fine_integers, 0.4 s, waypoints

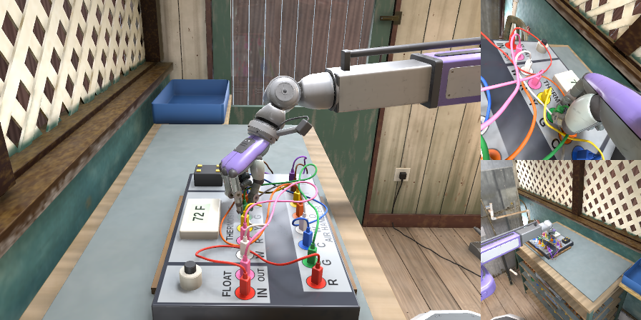R 766 159 77, -9 15 -99, 87 49 0, 0, tips 16 41 122, 16 62 122, 7 34 75, -8 28 65, -17 31 57. Base. Camera 790 829 467, -2 -92 -40, -100 2 0
76618,15898,7702,-15063,-25835,-1233,0,1554,4118,12206,1582,6245,12227,685,3401,7527,-762,2847,6507,-1723,3087,5734,0,0,0

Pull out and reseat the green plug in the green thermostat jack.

76650,15927,8521,-15484,-25672,-1297,0,2055,7511,10204,2207,2968,10835,686,3295,7103,-863,2838,6258,-1686,3092,5730,1,2,0
